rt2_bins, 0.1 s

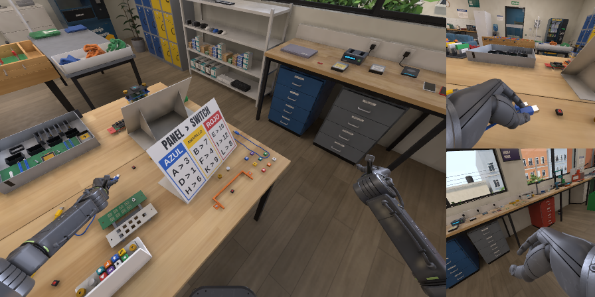R 508 -512 225, 82 -6 -57, -7 -100 0, 12, tips 13 22 104, 13 57 105, 5 36 62, -8 34 56, -18 33 50. L 552 490 61, 67 -23 -71, -32 -95 0, 3, tips 12 -29 105, 13 -50 106, 5 -37 53, -8 -34 48, -18 -34 44. Base. Head 0 48. Camera 132 0 744, 67 0 -75, 0 -100 0

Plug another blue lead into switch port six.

0 128 128 128 128 128 128 217 128 128 128 128 128 128 128 128 128 128 128 128 128 128 128 123 129 141 128 124 128 255 128 128 128 128 128 128 128 128 128 128 128 128 128 128 128 128 128 128 128 128
